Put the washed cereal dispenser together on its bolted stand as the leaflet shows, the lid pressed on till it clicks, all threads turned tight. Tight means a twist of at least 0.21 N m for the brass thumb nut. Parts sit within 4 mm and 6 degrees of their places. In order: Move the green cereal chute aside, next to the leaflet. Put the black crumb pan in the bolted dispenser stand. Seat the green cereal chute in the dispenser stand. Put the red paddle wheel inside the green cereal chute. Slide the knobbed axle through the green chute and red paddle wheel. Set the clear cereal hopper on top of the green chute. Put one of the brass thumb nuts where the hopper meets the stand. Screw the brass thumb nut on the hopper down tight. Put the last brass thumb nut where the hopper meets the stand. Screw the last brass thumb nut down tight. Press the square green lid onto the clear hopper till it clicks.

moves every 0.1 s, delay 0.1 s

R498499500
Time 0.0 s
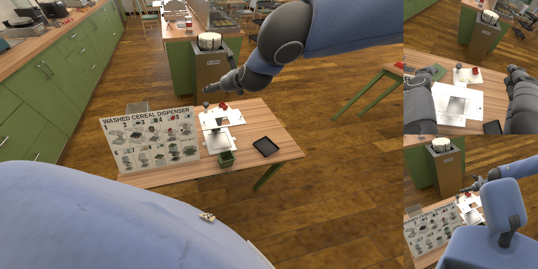C551 R526581383489556582594479527152t500408677i515590678m485590678e632485292

B497498505
B488492516
B476485531
B466478545
R497497496 B458472555
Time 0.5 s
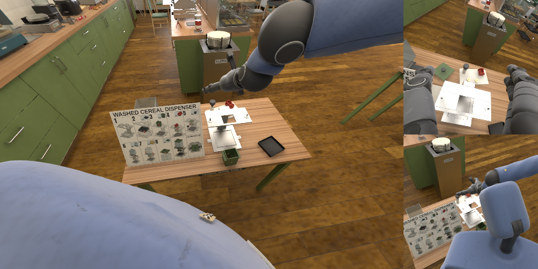C551 R525581382488557582594480528152t500408677i515590678m485590678e631484291

B453468562
B451467566
B452468565
B456471559
B463475550
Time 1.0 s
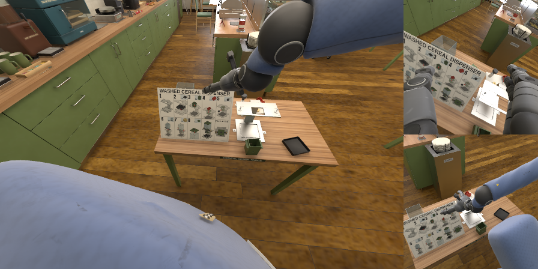C551 R526581383489556582594479527152t500408677i515590678m485590678e632485293

B472481537
B483489522
B493496508
hold
hold
